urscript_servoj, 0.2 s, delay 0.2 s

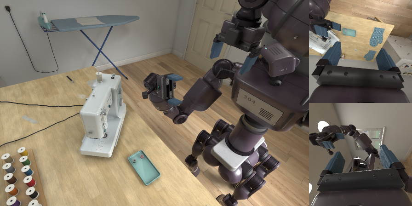R joints 51 17 30 122 -64 83 57, 561 -213 387, 0 96 30, 6 30 -95, 94. L joints 155 41 -77 85 -49 103 -96, 525 -72 578, 0 0 -100, 0 100 0, 94. Torso joints 132. Camera 997 145 786, -51 -57 -65, -79 60 9
servoj([0.8862, 0.2999, 0.5210, 2.1281, -1.1100, 1.4460, 1.0011]) # right
rq_move(0) # right
servoj([2.7111, 0.7199, -1.3394, 1.4867, -0.8583, 1.8009, -1.6728]) # left
rq_move(0) # left
set_torso([0.132])

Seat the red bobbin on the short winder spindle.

servoj([0.7918, 0.3421, 0.4223, 2.1799, -1.5508, 1.3867, 0.9068]) # right
